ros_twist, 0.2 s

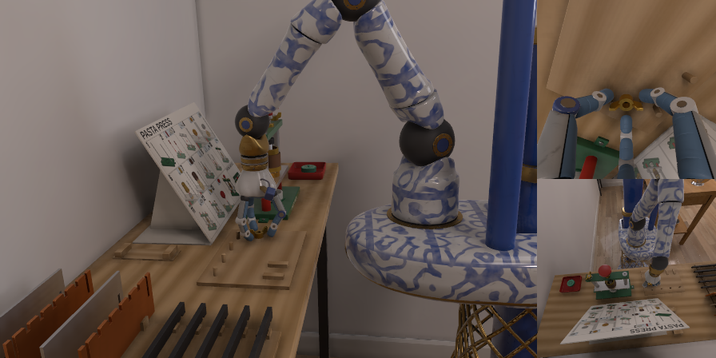R 427 30 824, 1 0 -100, 100 0 1, 41, tips 0 -28 147, 24 14 147, -25 14 146. Base. Camera 207 1108 1273, 17 -94 -29, -99 -16 -5

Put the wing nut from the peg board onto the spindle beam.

twist: {linear: {x: -0.002, y: -0.002, z: -0.006}, angular: {x: 0.00, y: 0.00, z: 0.00}}
gripper: {position: 0.040}
thumb: {thumb_x: 0.000, thumb_y: 0.000, thumb_z: 0.000}
index: {index_x: 0.000, index_y: 0.000, index_z: 0.000}
middle: {middle_x: 0.000, middle_y: 0.000, middle_z: 0.000}
cmd_vel: {linear: {x: 0.000, y: 0.000}, angular: {z: 0.00}}
